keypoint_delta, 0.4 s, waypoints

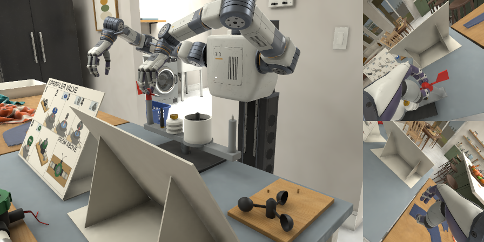R -352 164 1293, 0 100 0, -61 0 -79, 37, tips 15 21 124, 24 73 125, 7 73 125, -10 40 66, -22 39 59. L -128 209 1105, -3 100 0, 65 2 76, 13, tips 15 -34 124, 24 -62 125, 6 -62 125, -10 -42 56, -22 -42 51. Camera 417, -1 29 96, 100 3 0

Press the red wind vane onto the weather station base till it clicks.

R500500501503500503498500495t499499500i501501500r500501500l500500500 L500492501503501504497501496t500504500i500496500m500496500r500500500l500500500
